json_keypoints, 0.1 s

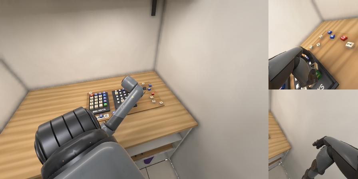R 449 -53 409, 0 1 -100, 100 -1 0, 96, tips 17 -13 122, 29 106 123, 6 107 125, -18 107 121. L 438 491 63, -2 0 -100, -60 -80 1, 6, tips 16 -30 108, 25 -61 109, 6 -44 65, -13 -41 57. Base. Head 50 42. Camera 104 65 607, 48 57 -67, 76 -65 0
{"right": {"points": [448.7, -53.7, 529.0, 390.8, -52.4, 409.0, 506.8, -53.6, 409.0], "thumb": [16.9, -12.7, 121.9], "index": [29.1, 106.0, 123.5], "middle": [5.6, 107.0, 124.6], "ring": [-18.0, 106.8, 121.1]}, "left": {"points": [440.3, 491.1, 183.0, 430.6, 480.9, 63.1, 446.0, 501.6, 62.9], "thumb": [16.2, -30.2, 107.5], "index": [25.3, -61.5, 109.4], "middle": [5.6, -43.6, 65.2], "ring": [-13.4, -41.2, 57.3]}, "base": [0.0, 0.0, 0.000], "head": [0.868, 0.729]}

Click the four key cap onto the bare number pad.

{"right": {"points": [449.3, -54.7, 528.7, 391.3, -53.4, 408.6, 507.3, -54.7, 408.7]}, "left": {"points": [414.5, 523.4, 183.9, 404.4, 518.8, 64.0, 421.9, 528.6, 63.8], "thumb": [20.5, -48.7, 98.5], "index": [24.3, -42.4, 97.4], "middle": [5.6, -44.6, 63.5], "ring": [-13.3, -41.7, 56.8]}}
